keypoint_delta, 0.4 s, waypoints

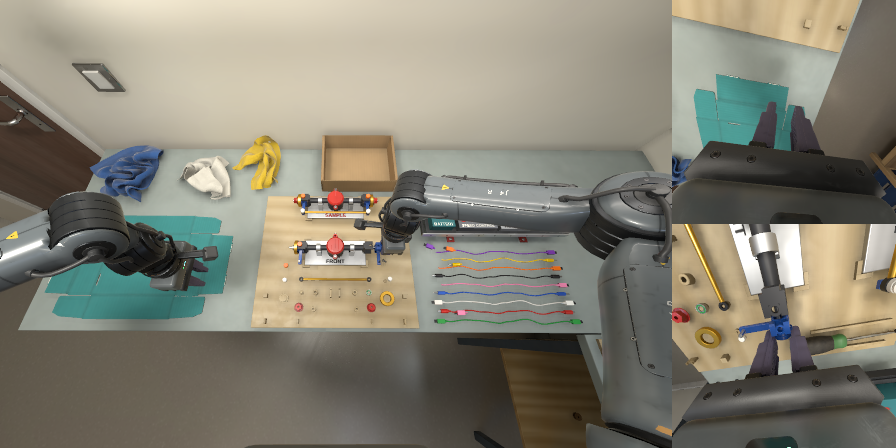R 147 695 235, 1 100 0, 0 0 100, 21. L -332 598 128, 0 100 0, 0 0 -100, 23. Base. Head 0 66. Camera 770, 0 91 41, 100 0 0

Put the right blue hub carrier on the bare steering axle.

R496501499501499521501499480 L500500500500501499500501499 B500500500
